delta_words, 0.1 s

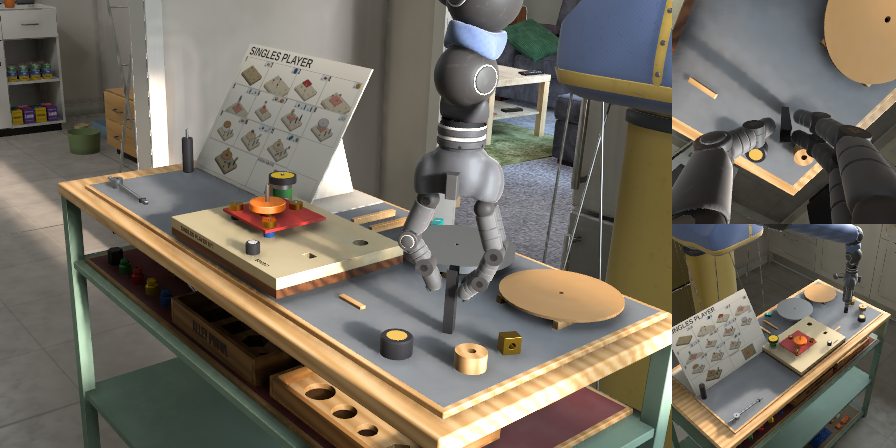R 161 415 973, 0 100 0, 95 0 -32, 22, tips 0 -23 177, 15 21 178, -15 21 178. Base. Camera 500, 1 33 94, 100 -3 0

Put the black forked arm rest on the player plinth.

R right 0 tipaway 0 close 2t500502500i500497500m500498500 B500500500
